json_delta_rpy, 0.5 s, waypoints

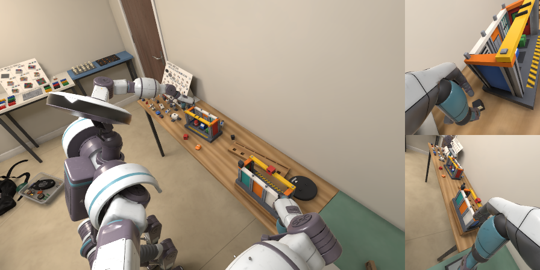R 430 -568 344, 0 0 -100, 71 70 0, 119, tips 21 -14 152, 30 130 154, 6 130 154. L 772 505 58, 4 0 -100, -86 51 -3, 18, tips 21 -31 153, 22 -85 155, 9 -54 93. Camera 105 -689 1065, 39 62 -68, 78 -61 -11

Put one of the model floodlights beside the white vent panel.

{"right": {"position": {"x": 0.4, "y": 0.2, "z": -0.2}, "thumb": {"thumb_x": -0.2, "thumb_y": 0.1, "thumb_z": 0.0}, "index": {"index_x": 0.1, "index_y": -0.1, "index_z": 0.1}, "middle": {"middle_x": -0.1, "middle_y": -0.1, "middle_z": 0.0}}, "left": {"position": {"x": 0.0, "y": -0.8, "z": -24.6}, "rotation": {"roll": 0.0, "pitch": 0.1, "yaw": -0.2}, "thumb": {"thumb_x": 0.0, "thumb_y": -0.1, "thumb_z": 0.7}, "index": {"index_x": 0.6, "index_y": -0.1, "index_z": -0.1}, "middle": {"middle_x": 0.0, "middle_y": -0.1, "middle_z": 0.2}}}
